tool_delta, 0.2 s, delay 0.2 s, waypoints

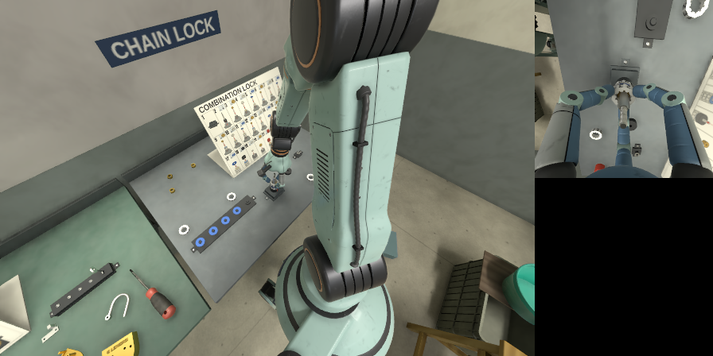R 28 590 405, -8 99 -10, -35 6 94, 29, tips 0 -24 146, 19 11 146, -19 11 146. Base. Camera 672, 0 82 58, 100 0 0

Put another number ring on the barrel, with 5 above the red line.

R501500502495488500486t500515494i484491492m519488489 B500500500
